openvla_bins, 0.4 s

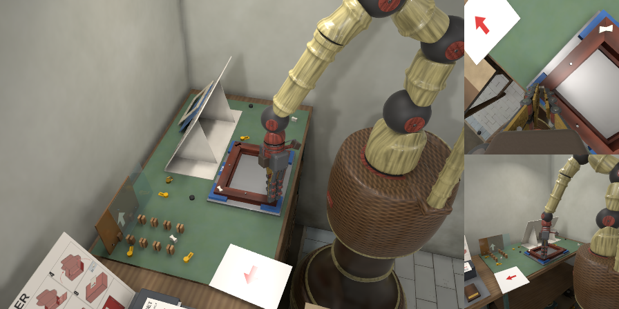R 131 129 1253, 3 84 55, -49 -47 74, 10. Base. Camera 1035, -3 -72 -69

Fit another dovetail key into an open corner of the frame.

128 132 127 153 127 129 0 128 128 128
